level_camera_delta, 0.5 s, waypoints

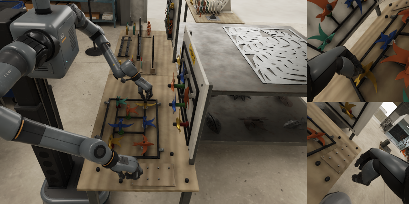R -68 781 524, 2 100 0, 98 -2 18, 26, tips 16 25 124, 25 68 125, 6 68 124, -13 40 66. L -18 840 1106, 5 100 -1, -94 5 34, 0, tips 17 -39 124, 24 -53 125, 6 -54 125, -13 -40 66. Base. Camera 913, 2 62 79, 100 -4 0

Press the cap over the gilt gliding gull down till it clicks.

R500500500500500500501t500500500i500500500m500500500r500500500 L499515500500500500501t501488496i499508498m500506498r500500498 B500500500
